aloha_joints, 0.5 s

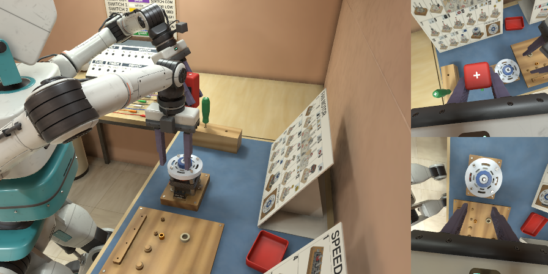R joints 126 16 -116 89 -54 79 -9, 454 -60 176, -1 -1 -100, 94 -35 -1, 60. L joints 114 43 -85 103 97 -81 34, 518 121 281, 43 -25 -86, -49 -87 1, 42. Torso joints 286. Camera 482 -753 716, 7 83 -55, 100 -8 0
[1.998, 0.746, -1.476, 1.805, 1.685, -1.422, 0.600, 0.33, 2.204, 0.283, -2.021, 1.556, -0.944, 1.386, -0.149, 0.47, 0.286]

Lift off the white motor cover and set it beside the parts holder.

[1.994, 0.958, -1.465, 1.862, 1.728, -1.453, 0.439, 0.25, 2.132, 0.067, -1.988, 1.290, -0.921, 1.419, -0.166, 0.47, 0.285]
